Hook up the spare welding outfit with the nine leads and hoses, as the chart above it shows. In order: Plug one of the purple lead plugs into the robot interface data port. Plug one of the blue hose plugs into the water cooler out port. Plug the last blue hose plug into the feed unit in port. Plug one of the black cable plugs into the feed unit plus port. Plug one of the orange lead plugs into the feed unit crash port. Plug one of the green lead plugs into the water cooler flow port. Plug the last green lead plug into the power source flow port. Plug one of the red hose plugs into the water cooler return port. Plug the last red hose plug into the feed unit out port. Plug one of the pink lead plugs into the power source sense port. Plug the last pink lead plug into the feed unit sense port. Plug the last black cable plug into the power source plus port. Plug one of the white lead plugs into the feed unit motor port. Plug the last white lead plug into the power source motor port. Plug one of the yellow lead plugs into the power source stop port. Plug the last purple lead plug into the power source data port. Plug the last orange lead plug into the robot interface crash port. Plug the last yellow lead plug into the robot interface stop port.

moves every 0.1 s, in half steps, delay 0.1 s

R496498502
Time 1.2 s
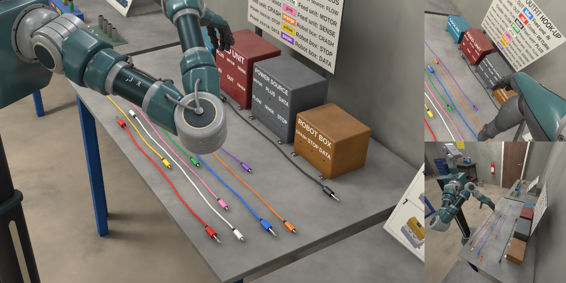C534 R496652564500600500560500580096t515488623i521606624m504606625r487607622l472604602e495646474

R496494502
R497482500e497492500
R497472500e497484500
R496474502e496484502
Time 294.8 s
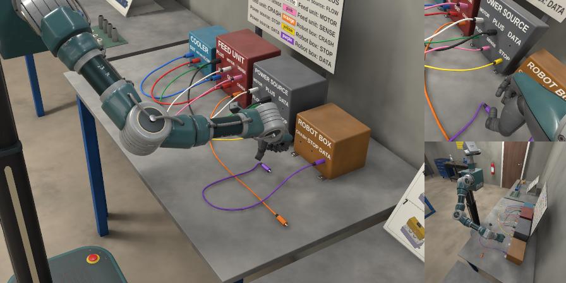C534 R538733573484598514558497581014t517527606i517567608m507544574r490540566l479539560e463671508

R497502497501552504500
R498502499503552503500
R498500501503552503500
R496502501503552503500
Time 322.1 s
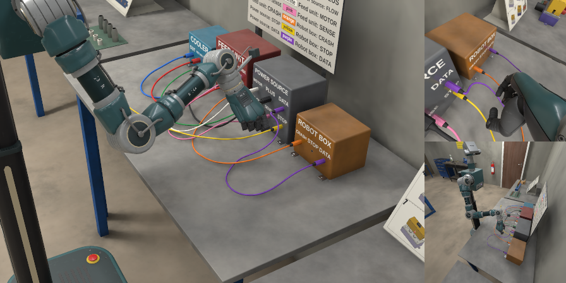C534 R526720595515591539565520426014t516527606i517567608m506544572r490540563l479540556e448694535

R393500573497456495500r500500502e465514485
R395500573497456495500m500500501r500500502l500500502e470512489
R395500573500456494500e473510492
R395500573500454494500e476510495
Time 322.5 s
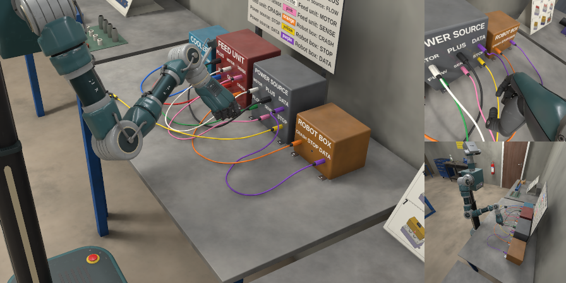C534 R504720610507591540585515450013t517527606i517567608m506543574r490540566l478539559e441697533

R395500573500454494500e480508498
R395500573502454494500e482506503
R394500575502454494500e485506508
R394498575502454494500e488506513
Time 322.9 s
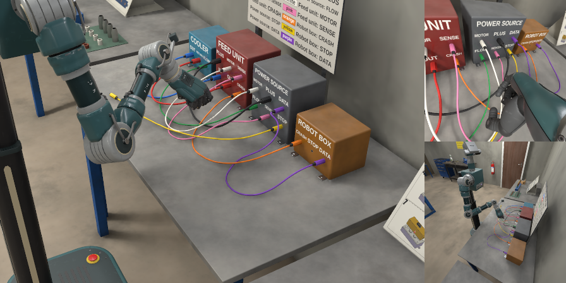C534 R482720626498591540598511482013t517527606i517567608m506543574r490540566l478540559e437698534

R395498573502454494500e490506518
R395500573504454495500e492508521
R397500574504454495500e494508527
R397500574504454495500e494506534
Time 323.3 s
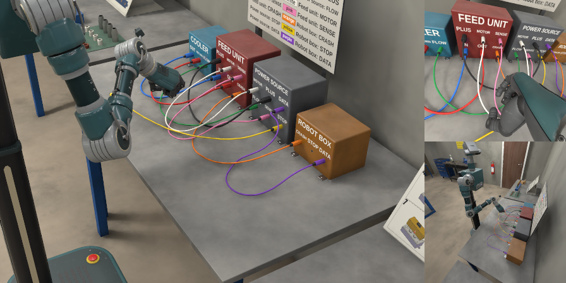C534 R460720642489591539599506515013t517527606i517567608m506543574r490540566l478540559e435700539

R394500575504456495500e492506539
R395502573506458495500e491506545
R395506573506460495500e490506547
R397518572505462497500e488504549
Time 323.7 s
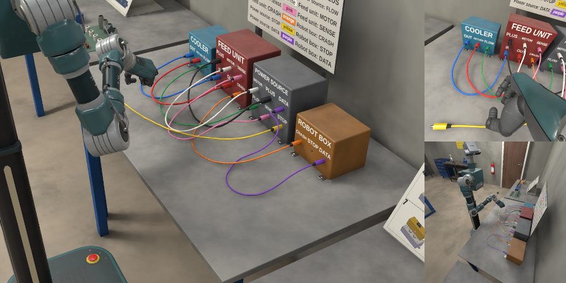C534 R437721658480591537589501545013t517527606i517567608m506543574r490540566l478540559e433701549

R401532567505464497500e484502545
R413552556503468497500e485502535
R429564544502472499500
R457560527502482501500
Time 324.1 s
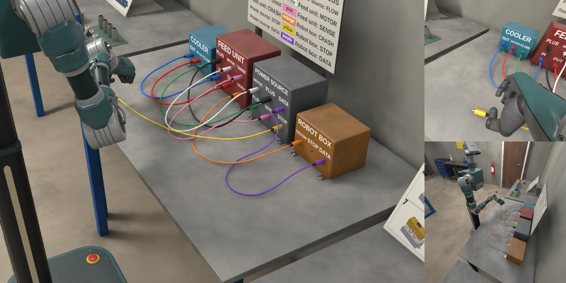C534 R420729670475591533577498564013t517527606i517567608m506543574r490540566l478540559e431702556

R483548509502492501500
R496528501
hold
hold
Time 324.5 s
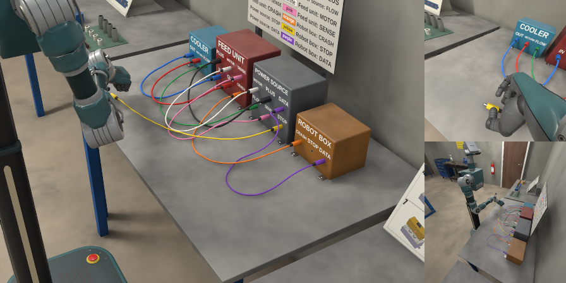C534 R417737672473590533573498568013t517527606i517567608m506543574r490540566l478540559e429702558

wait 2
R498502499
hold
R500502500
hold
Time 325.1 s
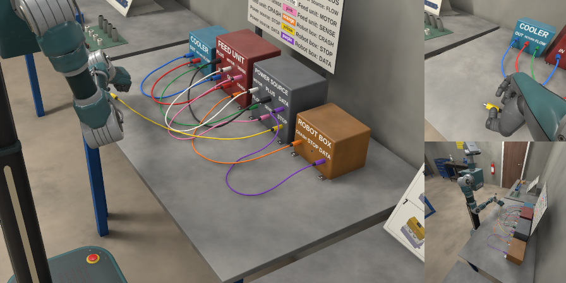C534 R417738672473590533573498568013t517527606i517567608m506543574r490540566l478540559e429702558

R498500499
hold
R498508499
R499522498499498504500
R499532496
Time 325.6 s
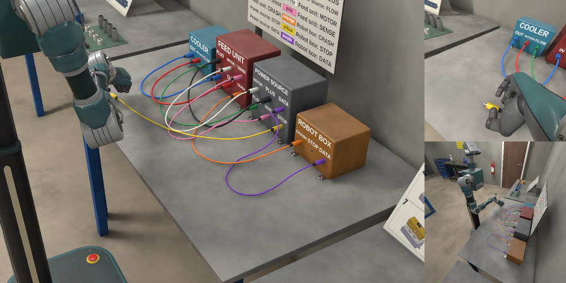C534 R417740672471590532573499568013t517527606i517567608m506543574r490540566l478540559e429702557

R499534498
R498530499e502500499
R498522499
R498514499500500500500
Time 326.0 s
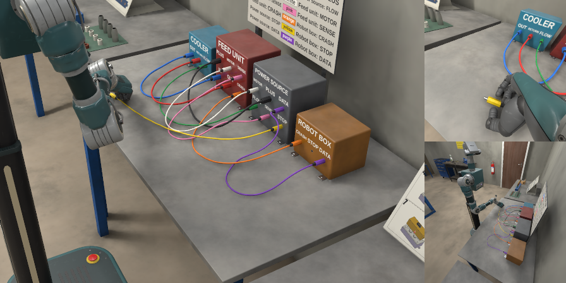C534 R417746672471590532573499569013t517527606i517567608m506543574r490540566l478540559e429702557

hold
hold
hold
R498502499t500502500i500497500
R498500499t501505500i501495500
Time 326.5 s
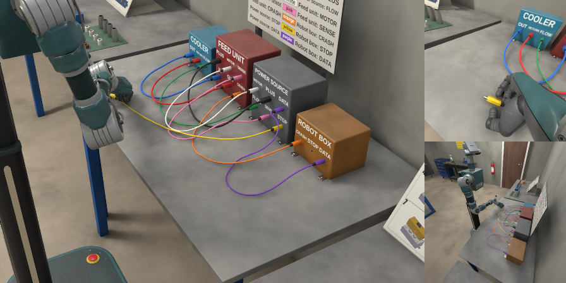C534 R417746672470590532573499569013t517527606i517567608m506543574r490540566l478540559e429702557

hold
Ri500495500
Ri500495500
Ri500495500
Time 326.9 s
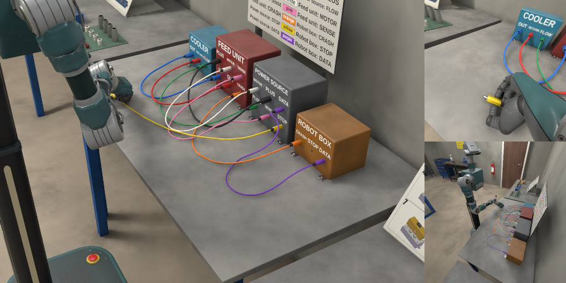C534 R417746671470590532573500569006t518532606i518562608m506543574r490540566l478540559e429702557

Rt500502500i501495500
Rt499503500i500499500
Rt500504498i501496498r500500499
Rt501513493i502488492m500500497r500500497l501500498
